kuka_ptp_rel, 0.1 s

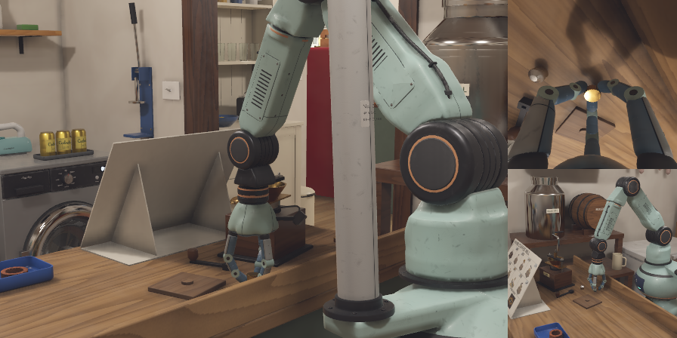R joints -17 31 121 -4 23 -107, 391 122 27, 0 0 -100, -60 80 0, 20, tips 0 -17 146, 15 9 146, -16 9 146. Torso joints 312. Base. Camera -766 710 457, 88 -45 -17, -46 -89 -1

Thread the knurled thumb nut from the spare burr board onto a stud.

PTP_REL {A1 0.08, A2 -0.47, A3 -0.05, A4 0.09, A5 0.49, A6 -0.44}
GRIP(5.0)
